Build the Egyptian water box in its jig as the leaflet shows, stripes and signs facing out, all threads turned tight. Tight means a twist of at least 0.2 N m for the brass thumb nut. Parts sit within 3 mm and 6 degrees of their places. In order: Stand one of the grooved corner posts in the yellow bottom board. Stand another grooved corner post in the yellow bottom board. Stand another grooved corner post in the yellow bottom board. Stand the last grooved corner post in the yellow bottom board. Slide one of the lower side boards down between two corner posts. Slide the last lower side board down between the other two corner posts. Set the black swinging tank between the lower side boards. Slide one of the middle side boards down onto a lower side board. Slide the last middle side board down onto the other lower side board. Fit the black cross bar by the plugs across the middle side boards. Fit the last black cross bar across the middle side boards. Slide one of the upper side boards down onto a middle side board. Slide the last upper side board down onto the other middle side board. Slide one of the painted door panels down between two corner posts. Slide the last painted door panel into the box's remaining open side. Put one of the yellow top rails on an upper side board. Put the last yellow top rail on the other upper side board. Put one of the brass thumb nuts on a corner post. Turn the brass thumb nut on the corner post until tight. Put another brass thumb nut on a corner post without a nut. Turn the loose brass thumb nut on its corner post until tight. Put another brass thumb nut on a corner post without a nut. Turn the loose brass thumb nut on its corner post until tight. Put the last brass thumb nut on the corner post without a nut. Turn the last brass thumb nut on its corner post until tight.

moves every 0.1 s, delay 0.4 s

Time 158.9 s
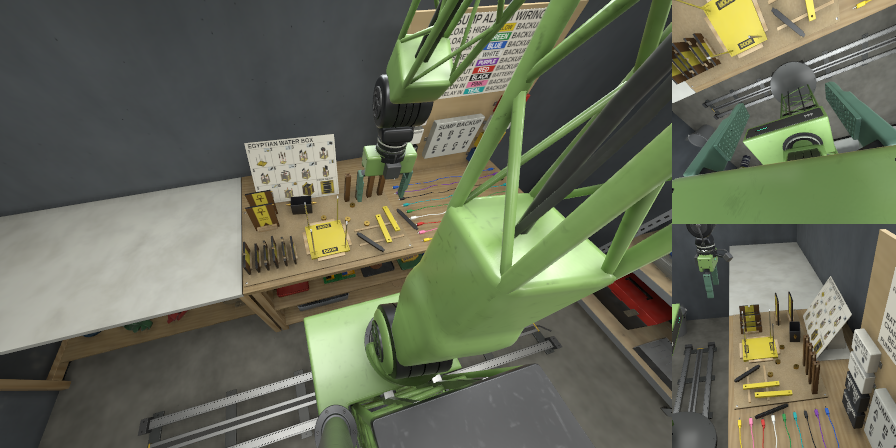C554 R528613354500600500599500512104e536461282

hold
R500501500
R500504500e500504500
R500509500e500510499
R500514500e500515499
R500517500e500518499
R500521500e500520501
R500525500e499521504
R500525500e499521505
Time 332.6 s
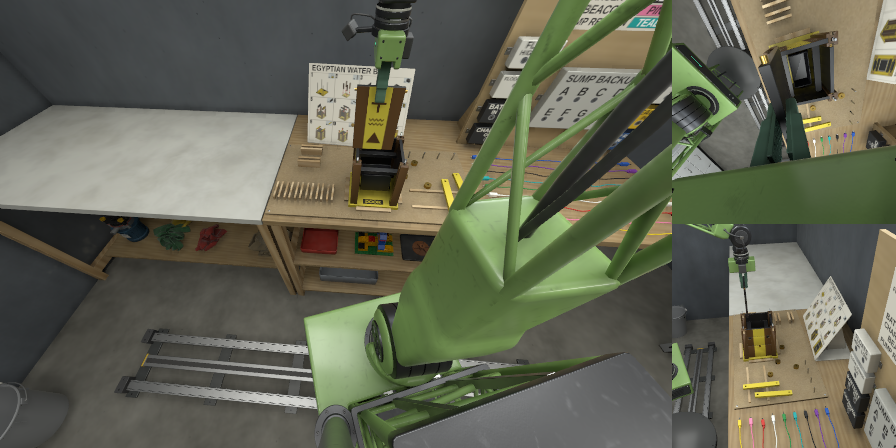C554 R527568383499600500508500600008e537460275

hold
R500500501500500500500
hold
hold
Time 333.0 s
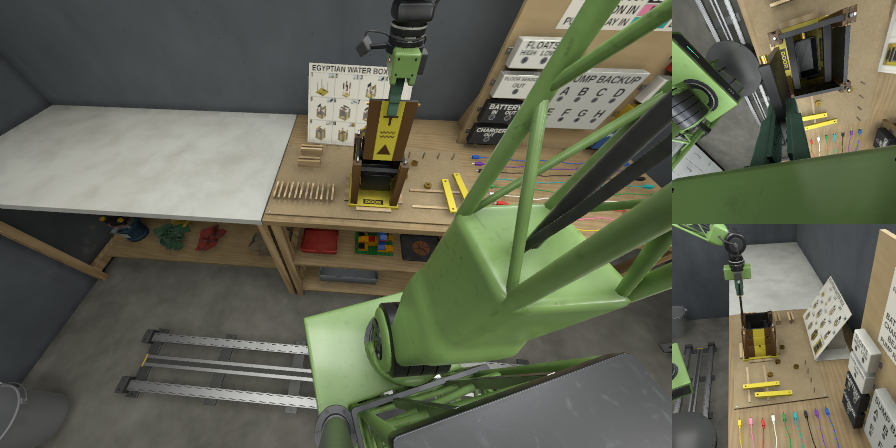C554 R531573380500600500508500600008e537460275

hold
R499504500
R499508500
R499510500
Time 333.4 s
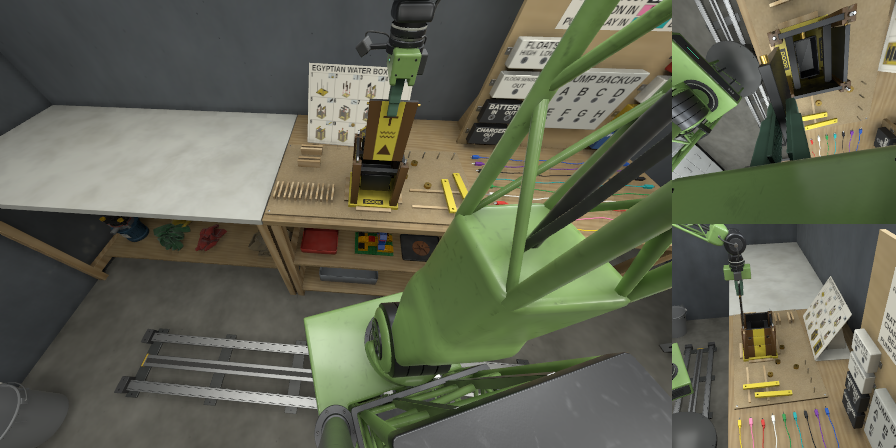C554 R531573380500600500509500600008e537460275

R500509500
R500508500
R500506500
R500503500
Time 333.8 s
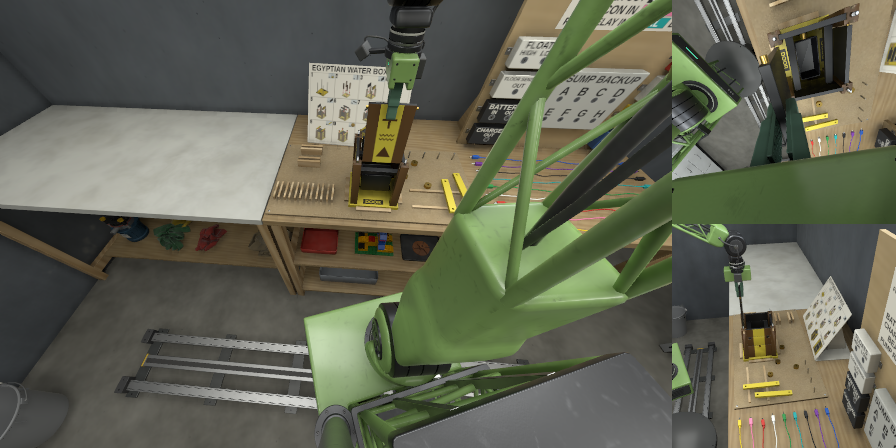C554 R531576380500600500509500600008e537460277

R500501500
hold
hold
hold
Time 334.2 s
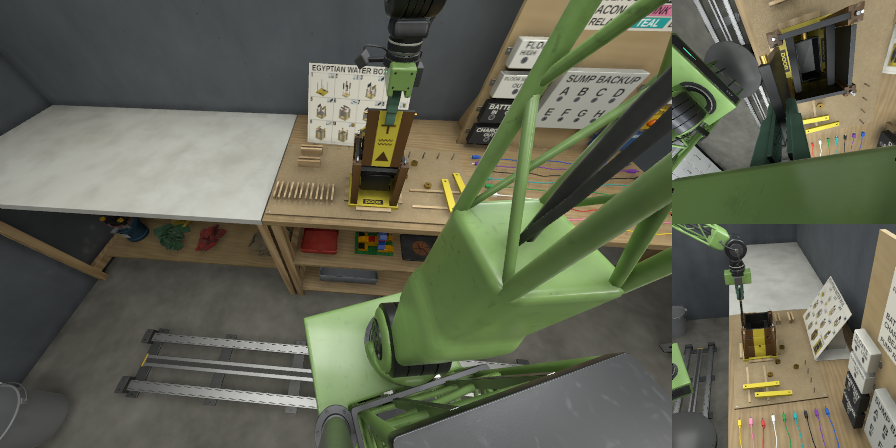C554 R531578380500600500509500600008e537460278

R500507500
R500516500
R500527500
R500536500
R500540500
R500541500
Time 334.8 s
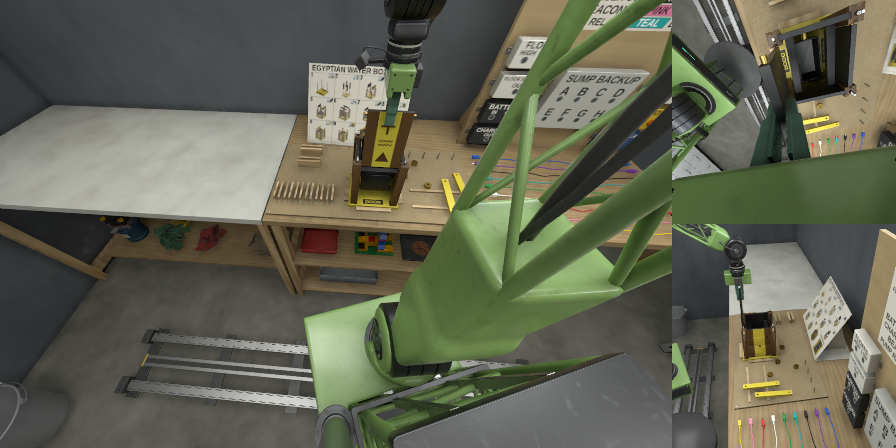C554 R531581380500600500509500600008e537461280

R500540500
R500538500
R500530499
R500521500
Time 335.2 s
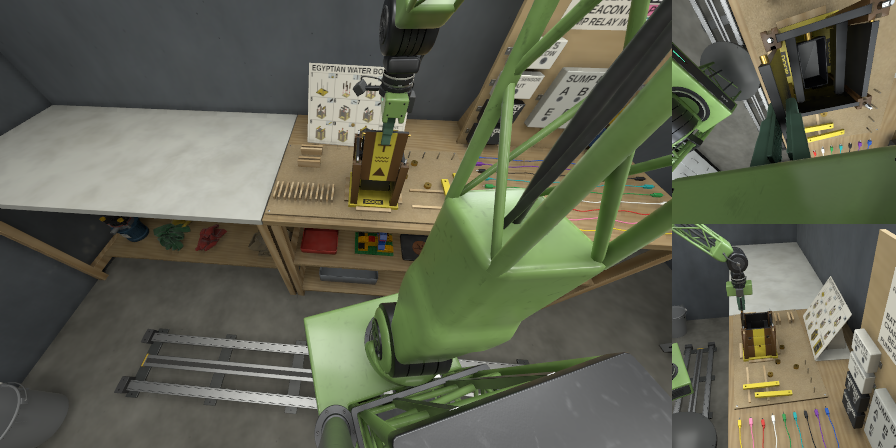C554 R531596380500600500509500600008e536461291

R500514500
R500511500
R500510499
R500508500
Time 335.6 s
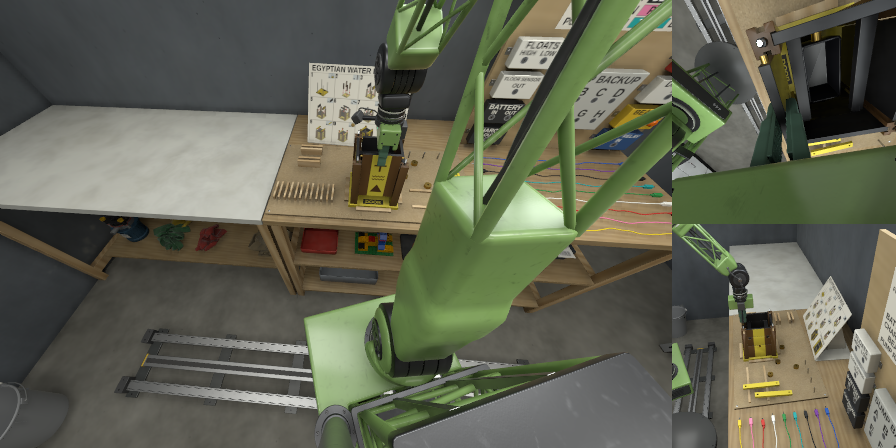C554 R531611380500600500509500600008e536463302

R500505500
hold
R500500500
hold
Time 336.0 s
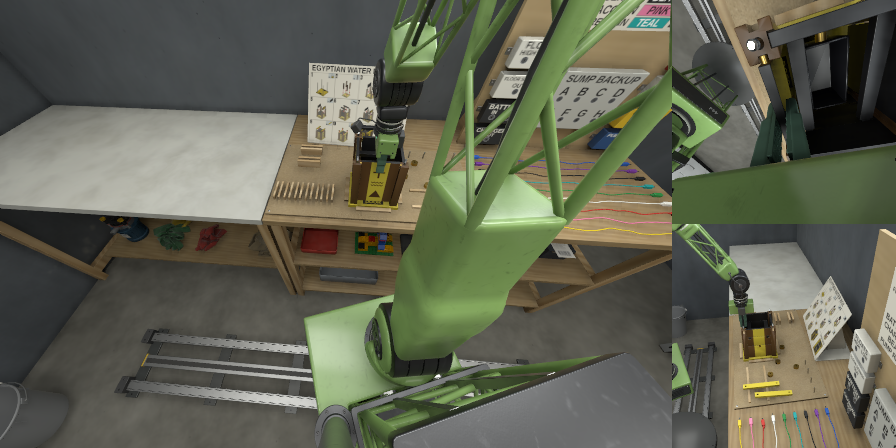C554 R531616380500600500509500600008e535464307

hold
hold
R500500500500500500513
hold
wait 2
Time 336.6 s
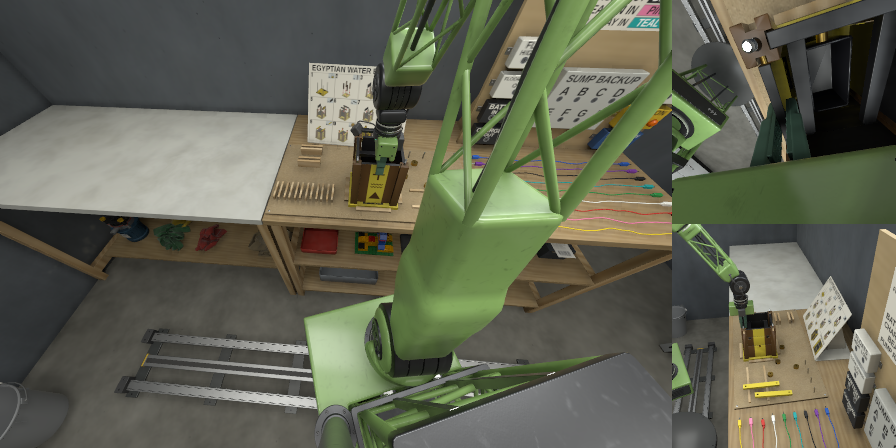C554 R531617380500600500509500600008e535464307

R500497500
R500492500
R500484500
R500475500
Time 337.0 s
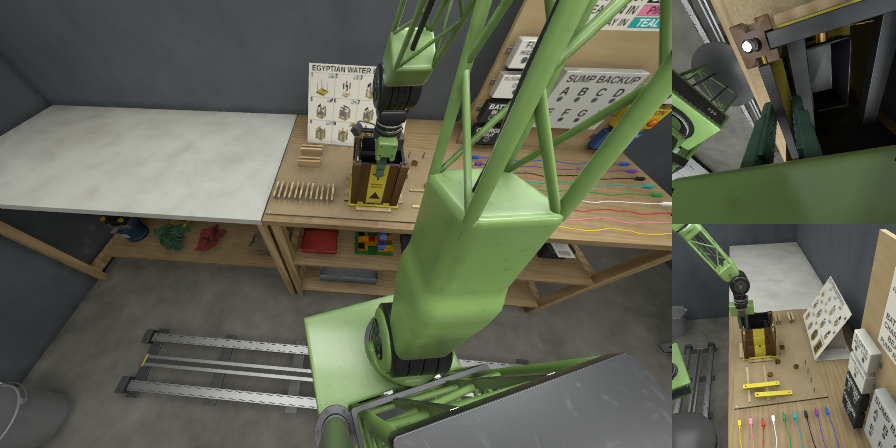C554 R531617380500600500509500600021e535464307

R500468500
R500467500
R500472500
R500480500
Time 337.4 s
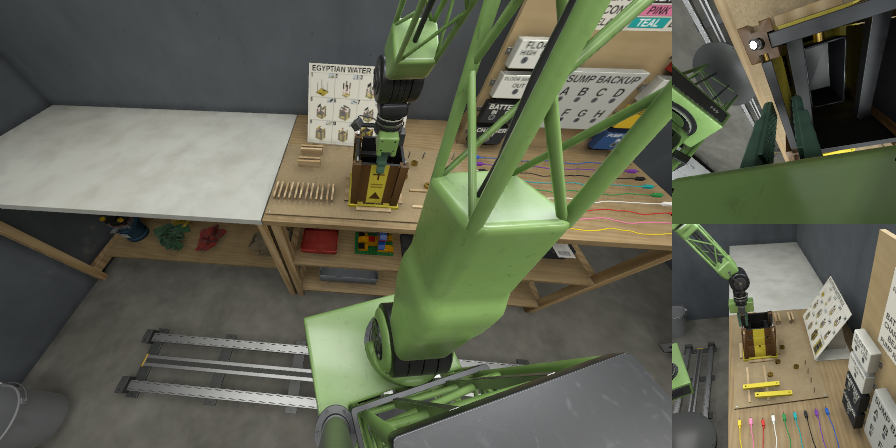C554 R531611380500600500509500600021e536463301

R500489500
hold
hold
hold
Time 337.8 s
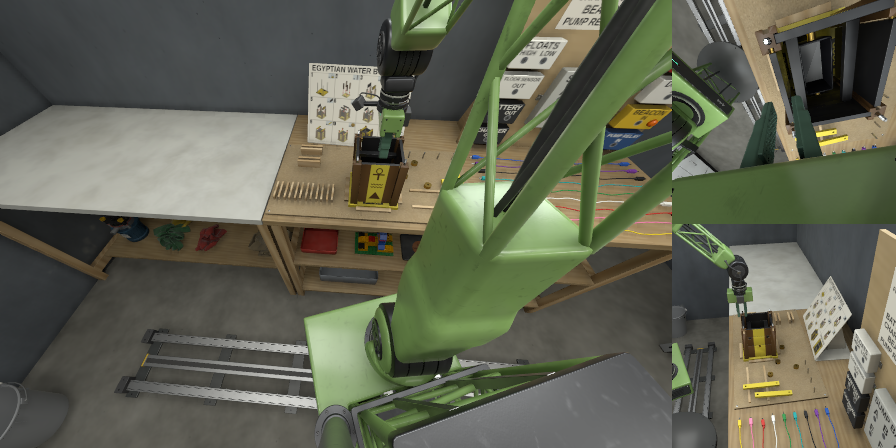C554 R531598380500600500509500600021e536461291

R500500500 B500500496
B500500487
B500500473
B500500459
B500500447
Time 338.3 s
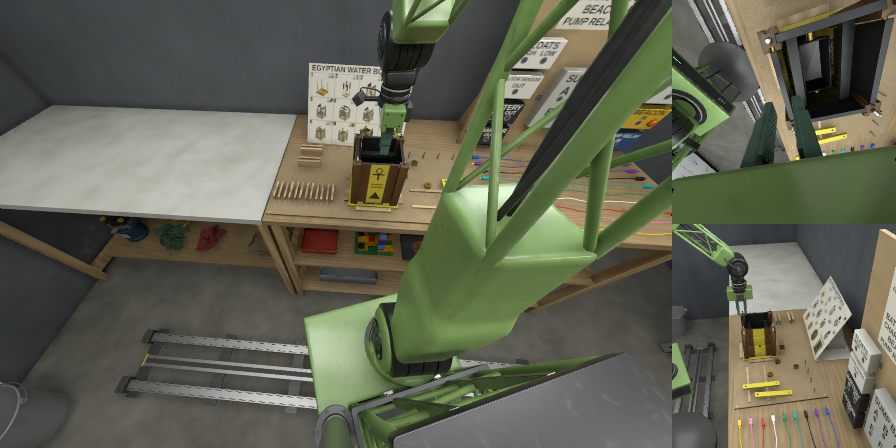C554 R531598380500600500509500600021e537461290

B500500437
B500500431
B500500427
B500500426
